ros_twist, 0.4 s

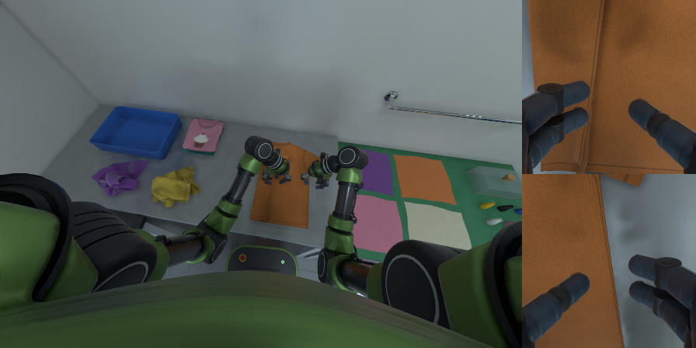R 446 -190 71, 0 1 -100, -11 -99 -1, 30, tips 0 -24 145, 12 23 146, -12 23 147. L 437 -28 84, -1 0 -100, -5 -100 0, 30, tips 0 24 145, 12 -23 146, -12 -23 147. Base. Head 5 62. Camera 97 5 784, 47 4 -88, 9 -100 0

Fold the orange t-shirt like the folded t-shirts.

right_twist: {linear: {x: -0.166, y: 0.007, z: -0.015}, angular: {x: 0.01, y: 0.00, z: -0.09}}
right_gripper: {position: 0.030}
right_thumb: {thumb_x: 0.000, thumb_y: 0.000, thumb_z: 0.000}
right_index: {index_x: 0.000, index_y: 0.000, index_z: 0.000}
right_middle: {middle_x: 0.000, middle_y: 0.000, middle_z: 0.000}
left_twist: {linear: {x: 0.172, y: -0.057, z: 0.002}, angular: {x: 0.00, y: 0.00, z: 0.11}}
left_gripper: {position: 0.030}
left_thumb: {thumb_x: 0.000, thumb_y: 0.000, thumb_z: 0.000}
left_index: {index_x: 0.000, index_y: 0.000, index_z: 0.000}
left_middle: {middle_x: 0.000, middle_y: 0.000, middle_z: 0.000}
cmd_vel: {linear: {x: 0.000, y: 0.000}, angular: {z: 0.000}}
head: {pan: 0.00, tilt: 0.00}
